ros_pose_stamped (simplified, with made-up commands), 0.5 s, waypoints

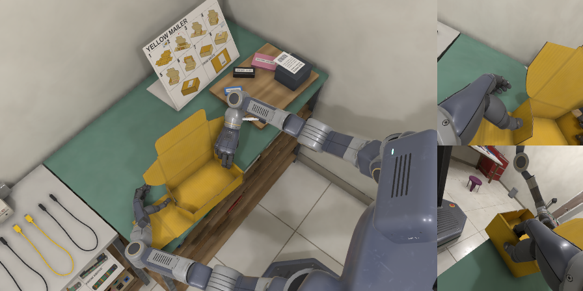R 551 -132 828, -7 21 -98, -35 91 22, 1, tips 22 48 120, 22 68 125, 6 60 122, -10 43 56, -22 42 51. L 664 128 832, 3 -95 -32, -100 -3 0, 76, tips 15 -2 124, 21 -92 125, 5 -93 125, -12 -93 121, -28 -94 107. Base. Camera 148 424 2039, 33 -41 -85, -78 -63 0
right_pose: {position: {x: 0.5507, y: -0.1319, z: 0.8284}, orientation: {x: 0.184, y: -0.977, z: -0.110, w: 0.017}}
right_gripper: {position: 0.0007}
right_thumb: {thumb_x: 0.0224, thumb_y: 0.0478, thumb_z: 0.1200}
right_index: {index_x: 0.0223, index_y: 0.0675, index_z: 0.1255}
right_middle: {middle_x: 0.0063, middle_y: 0.0596, middle_z: 0.1221}
right_ring: {ring_x: -0.0101, ring_y: 0.0434, ring_z: 0.0562}
right_little: {little_x: -0.0222, little_y: 0.0421, little_z: 0.0513}
left_pose: {position: {x: 0.6645, y: 0.1284, z: 0.8323}, orientation: {x: 0.583, y: -0.568, z: 0.418, w: 0.404}}
left_gripper: {position: 0.0760}
left_thumb: {thumb_x: 0.0148, thumb_y: -0.0016, thumb_z: 0.1241}
left_index: {index_x: 0.0206, index_y: -0.0924, index_z: 0.1254}
left_middle: {middle_x: 0.0045, middle_y: -0.0927, middle_z: 0.1248}
left_ring: {ring_x: -0.0124, ring_y: -0.0929, ring_z: 0.1214}
left_little: {little_x: -0.0278, little_y: -0.0944, little_z: 0.1073}
base: {forward: 0.0000, left: 0.0000, turn_left: 0.000}

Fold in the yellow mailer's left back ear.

right_pose: {position: {x: 0.5487, y: -0.1334, z: 0.8167}, orientation: {x: 0.183, y: -0.977, z: -0.103, w: 0.020}}
right_gripper: {position: 0.0004}
right_thumb: {thumb_x: 0.0209, thumb_y: 0.0756, thumb_z: 0.1022}
right_index: {index_x: 0.0210, index_y: 0.0432, index_z: 0.1172}
right_middle: {middle_x: 0.0055, middle_y: 0.0477, middle_z: 0.1164}
right_ring: {ring_x: -0.0102, ring_y: 0.0434, ring_z: 0.0562}
right_little: {little_x: -0.0219, little_y: 0.0416, little_z: 0.0512}
left_pose: {position: {x: 0.6565, y: 0.1187, z: 0.8303}, orientation: {x: 0.585, y: -0.567, z: 0.417, w: 0.403}}
left_gripper: {position: 0.0657}
left_thumb: {thumb_x: 0.0148, thumb_y: -0.0076, thumb_z: 0.1241}
left_index: {index_x: 0.0206, index_y: -0.0874, index_z: 0.1254}
left_middle: {middle_x: 0.0035, middle_y: -0.0877, middle_z: 0.1248}
left_ring: {ring_x: -0.0124, ring_y: -0.0879, ring_z: 0.1214}
left_little: {little_x: -0.0278, little_y: -0.0904, little_z: 0.1093}
base: {forward: 0.0000, left: -0.0001, turn_left: 0.000}
